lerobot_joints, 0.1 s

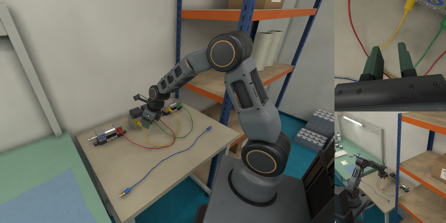R joints 14 25 109 18 27 -35, 551 -95 899, 37 5 -93, 12 -99 -1, 28. Torso joints 451. Base. Camera 162 456 1383, 38 -76 -53, -89 -45 -1
{"j1.pos": 13.8, "j2.pos": 25.5, "j3.pos": 108.6, "j4.pos": 17.6, "j5.pos": 26.6, "j6.pos": -34.9, "grip.pos": 30, "t1.pos": 450.5, "forward.pos": 0.0, "left.pos": 0.0, "turn_left.pos": 0.0}

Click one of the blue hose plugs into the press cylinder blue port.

{"j1.pos": 10.3, "j2.pos": 23.1, "j3.pos": 112.4, "j4.pos": 22.3, "j5.pos": 26.7, "j6.pos": -44.8, "grip.pos": 30, "t1.pos": 450.5, "forward.pos": 0.1, "left.pos": 0.0, "turn_left.pos": 0.0}
